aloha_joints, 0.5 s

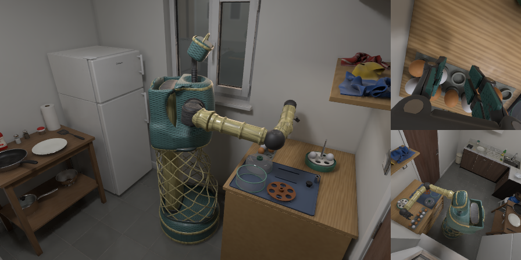R joints 84 22 96 97 85 94 91, 724 70 104, 0 1 -100, -28 -96 -1, 48. Torso joints 660. Base. Camera 320 -1563 956, -15 87 -47, 99 17 0
[1.472, 0.386, 1.673, 1.701, 1.490, 1.641, 1.587, 0.43, 0.660, 0.000, 0.000, 0.000]

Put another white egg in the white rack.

[1.457, 0.341, 1.680, 1.715, 1.474, 1.655, 2.133, 0.43, 0.661, 0.000, 0.000, 0.000]
